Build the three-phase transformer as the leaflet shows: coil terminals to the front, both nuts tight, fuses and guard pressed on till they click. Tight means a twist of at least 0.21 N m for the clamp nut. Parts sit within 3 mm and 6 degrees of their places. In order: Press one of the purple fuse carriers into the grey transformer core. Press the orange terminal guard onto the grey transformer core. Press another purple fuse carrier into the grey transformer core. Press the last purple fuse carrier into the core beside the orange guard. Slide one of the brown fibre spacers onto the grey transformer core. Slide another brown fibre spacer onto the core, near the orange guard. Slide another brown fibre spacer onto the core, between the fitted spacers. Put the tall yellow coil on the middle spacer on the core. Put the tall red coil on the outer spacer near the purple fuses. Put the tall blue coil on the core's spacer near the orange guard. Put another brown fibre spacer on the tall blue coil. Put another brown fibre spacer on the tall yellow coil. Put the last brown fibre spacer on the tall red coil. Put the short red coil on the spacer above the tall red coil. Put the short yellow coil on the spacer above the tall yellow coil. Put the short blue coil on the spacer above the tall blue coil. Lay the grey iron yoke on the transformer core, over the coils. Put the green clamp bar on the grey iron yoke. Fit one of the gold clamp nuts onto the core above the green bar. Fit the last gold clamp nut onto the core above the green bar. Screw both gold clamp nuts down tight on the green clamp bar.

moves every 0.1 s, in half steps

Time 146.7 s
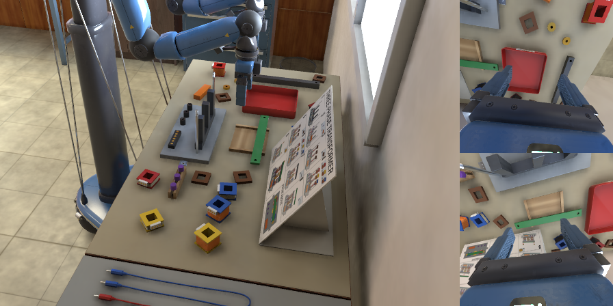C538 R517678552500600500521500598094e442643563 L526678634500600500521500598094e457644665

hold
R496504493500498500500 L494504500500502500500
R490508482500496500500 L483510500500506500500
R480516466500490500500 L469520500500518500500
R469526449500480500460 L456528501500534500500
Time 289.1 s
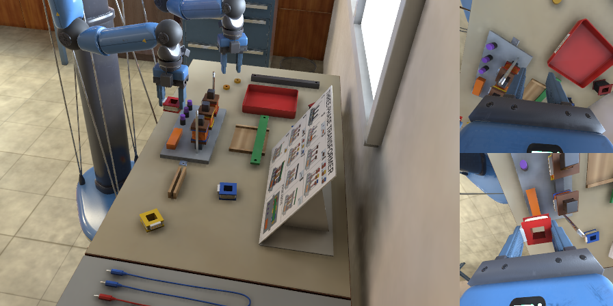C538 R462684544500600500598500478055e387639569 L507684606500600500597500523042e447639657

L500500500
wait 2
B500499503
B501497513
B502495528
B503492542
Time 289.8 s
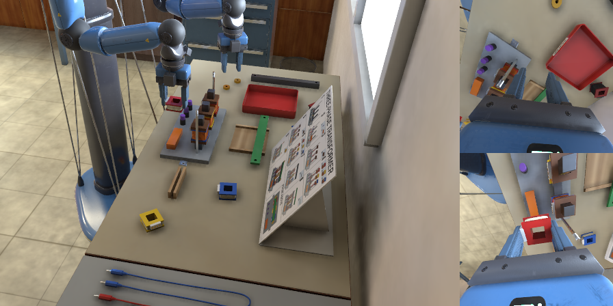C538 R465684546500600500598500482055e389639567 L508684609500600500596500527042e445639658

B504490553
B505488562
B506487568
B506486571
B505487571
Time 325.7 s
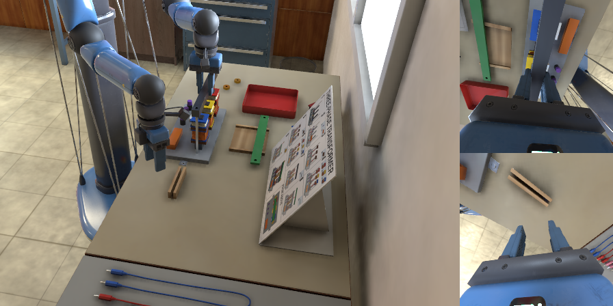C538 R456697489500600500558500419048e403634549 L487683565500600498401500516024e457637639

L494498506
L489496511
hold
hold
L494498503
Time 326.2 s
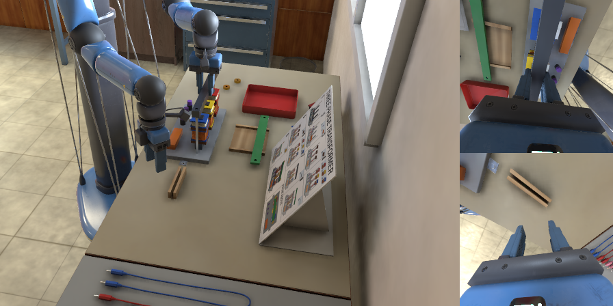C538 R456698488500600500558500419048e403634548 L487684565501600498401501517024e457637640

L499502496
L497514497
L496528501
L494540503
L494528503
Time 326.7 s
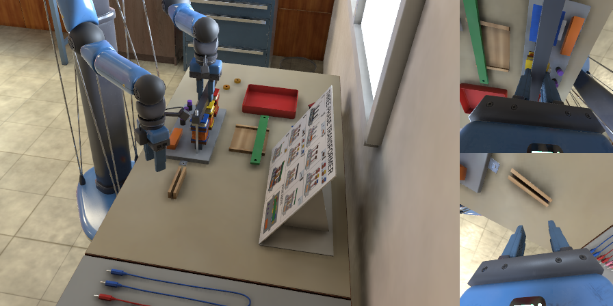C538 R456698489500600500558500419048e403634549 L487690565500600498401500516024e457638640

L494510503
hold
hold
hold
R499498501 L494502503499500501515
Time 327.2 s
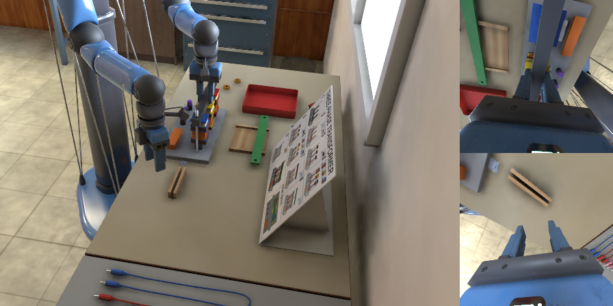C538 R456697489500600500558500419048e403634549 L487691565500600498401500516024e457638640

R497498503500498500500 L494502503499500501514
hold
L496502504
hold
hold
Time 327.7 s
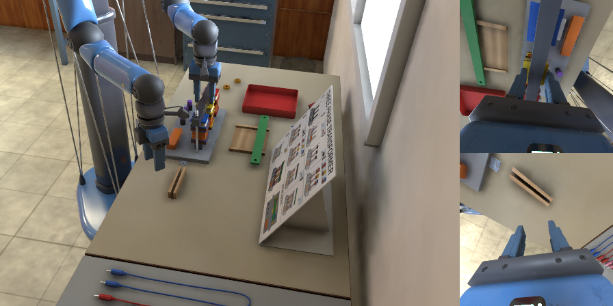C538 R456697489500600500559500419048e403634549 L486691565500600498401500517038e456638641

hold
hold
hold
L499496501
L499486501
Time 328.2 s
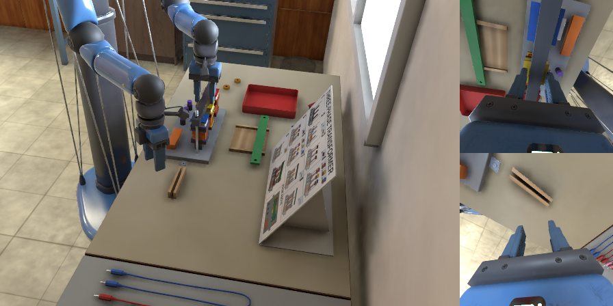C538 R456697489500600500559500419048e403634549 L486691565500600497401500516038e456638641

L500474500
L506466500
L511464500500500500508
L533472502500504500500
L551486503503508500500
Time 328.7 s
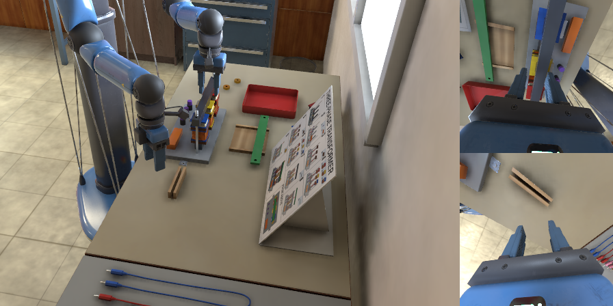C538 R456697489500600500559500419048e403634549 L491683566500600497402500519045e458637639

L559500503503512500500
L558516507501516499500
L551540512500520500500
L542560517500520500500
L532566521501518499500
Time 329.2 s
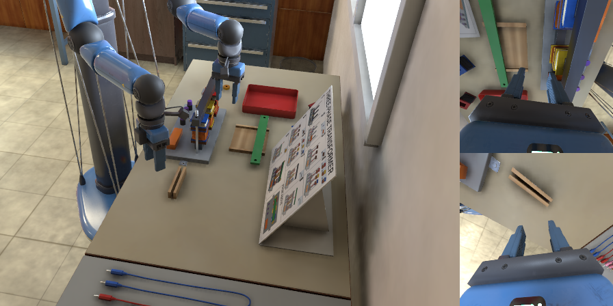C538 R456697489500600500559500419048e403634549 L505693569499600499406499534046e462636636

L524562521501516499500
L515548516501510499500
L510530510
L504514504
hold
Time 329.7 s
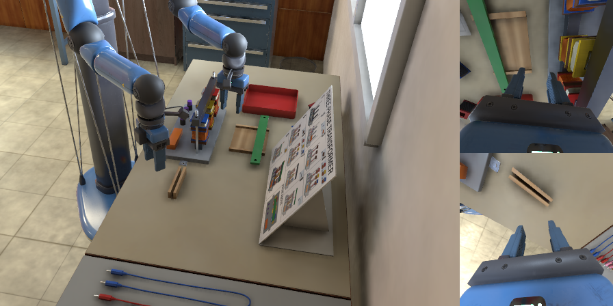C538 R456697489500600500559500419048e403634549 L508703572499600500408499540046e463636637

hold
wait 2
L500500500
L501502499
R501500499
hold
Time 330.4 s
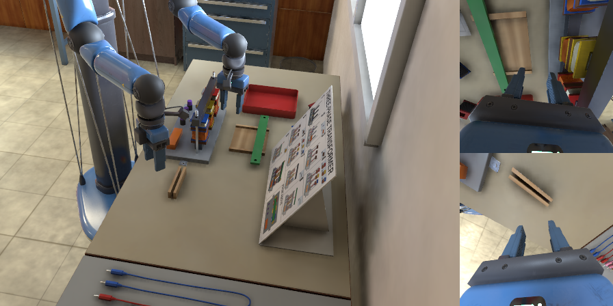C538 R456697489500600500559500419048e403634549 L509703572500600500408500540046e463636637

hold
hold
B500500502
B500500510
B500500522
L501500501 B500500533
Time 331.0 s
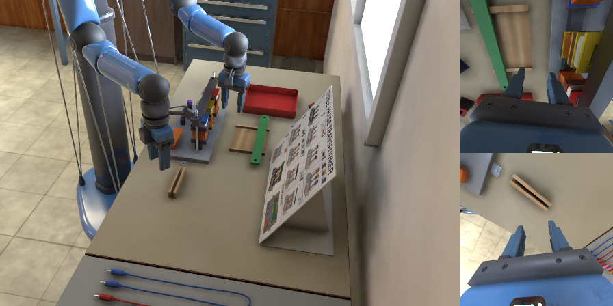C538 R460697491500600500562500421048e405634549 L510703575500600500407500537046e463636639

L503500503499502501500 B500500543
B500500553
L500500500500500500500 B500500562
B500500568
L499498501 B500500572
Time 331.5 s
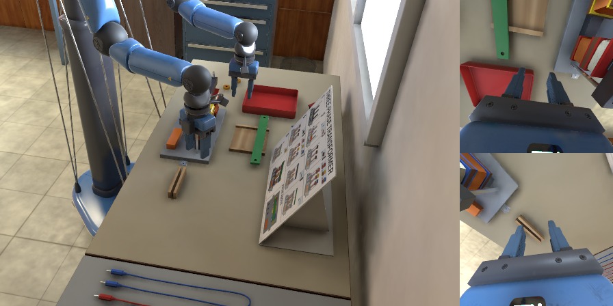C538 R488697506500600500577500436048e421634551 L519703599499600500401499517046e459636651

B500500575
B500500577
L500500500 B500500577
B500500574
B500500570
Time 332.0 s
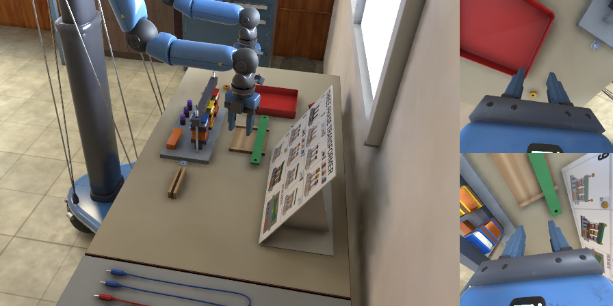C538 R518697536500600500592500461048e442634560 L521703634499600499401499488046e449636667

B500500564
B500500557
B500500548
B500500538
B500500527
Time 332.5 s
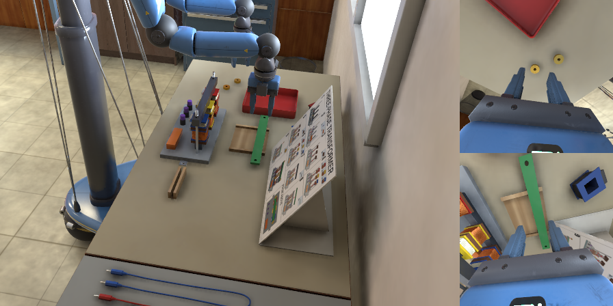C538 R534697561500600500598500480048e454634570 L517703658500600499405499468046e439636676

B500500516
hold
hold
hold
hold
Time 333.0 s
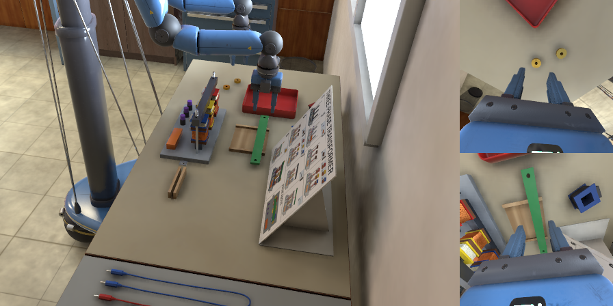C538 R535697565500600500599500483048e456634571 L516703661500600499406499466046e438636677

hold
R499510499
R497522494
R497534489
R496546482
